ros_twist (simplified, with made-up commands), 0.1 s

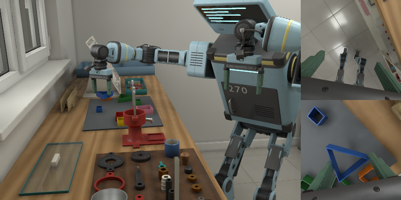R 427 -650 928, 1 0 -100, 22 -98 0, 77. L 421 99 1051, 0 0 -100, 0 -100 0, 110. Base. Camera 1476 542 1328, -74 -61 -28, -63 77 -2

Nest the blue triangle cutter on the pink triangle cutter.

right_twist: {linear: {x: -0.193, y: 0.066, z: 0.013}, angular: {x: -0.01, y: -0.01, z: 0.23}}
right_gripper: {position: 0.072}
left_twist: {linear: {x: 0.000, y: 0.000, z: 0.000}, angular: {x: 0.00, y: 0.00, z: 0.00}}
left_gripper: {position: 0.110}
cmd_vel: {linear: {x: 0.000, y: 0.000}, angular: {z: 0.00}}
